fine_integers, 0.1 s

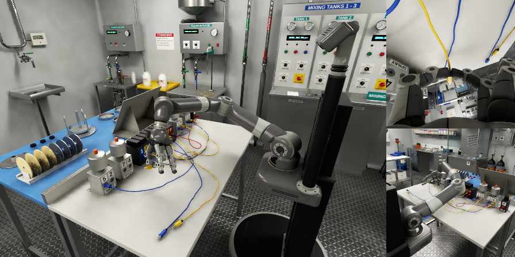R 576 409 101, -8 53 -85, -91 30 27, 0, tips 0 -14 158, 30 114 166, 0 9 160, -30 106 171. Base. Camera 48 1048 668, 41 -81 -42, -90 -45 -2
57614,40886,10117,-15639,23330,7295,0,0,-1417,15784,3034,11366,16623,0,898,16036,-3034,10573,17060,0,0,0

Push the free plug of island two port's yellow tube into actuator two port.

58297,42361,10721,-13565,24315,7788,0,0,-1204,15693,3034,11266,16723,0,500,15833,-3034,10583,17050,1,0,-1
